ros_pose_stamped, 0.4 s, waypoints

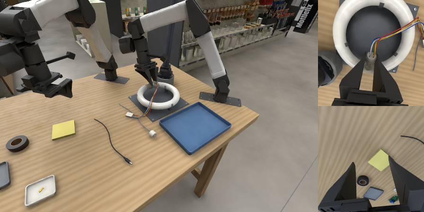R 396 -297 117, 0 -1 -100, -6 100 -1, 75. L 150 -15 79, 15 25 -96, 81 -59 -3, 21. Camera 764 186 469, -75 -21 -63, -29 96 3
right_pose: {position: {x: 0.3963, y: -0.2969, z: 0.1174}, orientation: {x: 0.032, y: -0.999, z: 0.003, w: 0.000}}
right_gripper: {position: 0.0750}
left_pose: {position: {x: 0.1497, y: -0.0154, z: 0.0793}, orientation: {x: -0.882, y: -0.449, z: -0.123, w: 0.078}}
left_gripper: {position: 0.0212}

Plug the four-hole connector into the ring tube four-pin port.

right_pose: {position: {x: 0.3963, y: -0.2968, z: 0.1174}, orientation: {x: 0.032, y: -0.999, z: 0.003, w: 0.000}}
left_pose: {position: {x: 0.1424, y: -0.0316, z: 0.0697}, orientation: {x: -0.884, y: -0.445, z: -0.123, w: 0.075}}
left_gripper: {position: 0.0173}
